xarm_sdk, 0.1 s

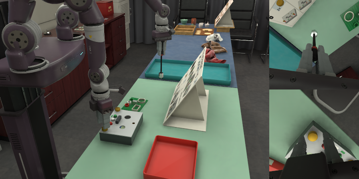R 286 -120 887, -1 0 -100, -69 72 1, 39. L 495 360 1037, 0 0 -100, -89 -45 0, 13. Base. Camera 558 -917 1451, -15 88 -45, 99 15 -3
right.set_servo_cartesian([285.6, -119.5, 886.7, 179.5, -0.4, -136.5])
right.set_gripper_position(357)
left.set_servo_cartesian([495.1, 359.7, 1037.5, -180.0, -0.1, -63.2])
left.set_gripper_position(122)
base.move(0.0, 0.0, 0.0)

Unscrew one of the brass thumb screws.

right.set_servo_cartesian([286.1, -120.8, 886.2, 179.5, -0.3, -136.5])
left.set_servo_cartesian([495.7, 358.6, 1037.8, -180.0, -0.1, -63.3])
left.set_gripper_position(0)
base.move(0.1, -0.1, 0.0)
